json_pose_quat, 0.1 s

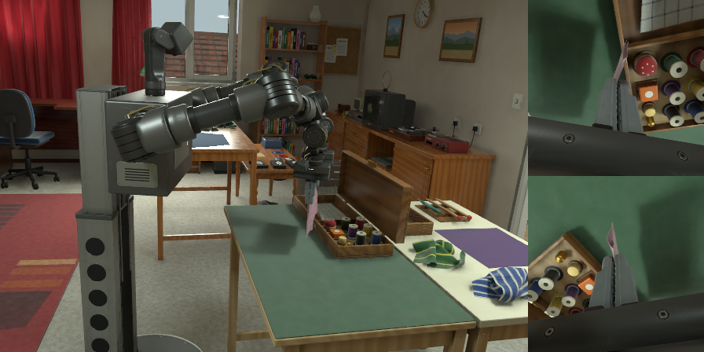R 547 -22 189, 0 0 -100, -99 17 0, 2. L 580 171 189, 0 0 -100, 99 -16 0, 2. Base. Camera 439 -1399 642, -3 96 -27, 100 4 5
{"right": {"position": [0.547, -0.022, 0.189], "rotation": [0.003, 0.646, -0.763, 0.000], "gripper": 0.002}, "left": {"position": [0.580, 0.171, 0.189], "rotation": [0.002, 0.763, 0.647, -0.001], "gripper": 0.002}, "base": [0.000, 0.000, 0.000]}

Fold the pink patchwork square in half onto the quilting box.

{"right": {"gripper": 0.005}, "left": {"position": [0.579, 0.172, 0.189], "gripper": 0.005}, "base": [0.000, 0.000, 0.118]}
